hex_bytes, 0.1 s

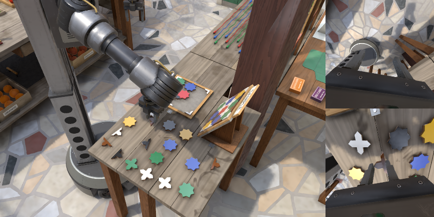R -52 1014 835, -1 100 0, 82 1 -57, 33. L -168 896 1511, 0 100 0, 99 0 -11, 80. Base. Camera 1879, 0 75 66, 100 0 0

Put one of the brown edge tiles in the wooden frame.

8F48777EC800800800D00800800800800800800468800800800
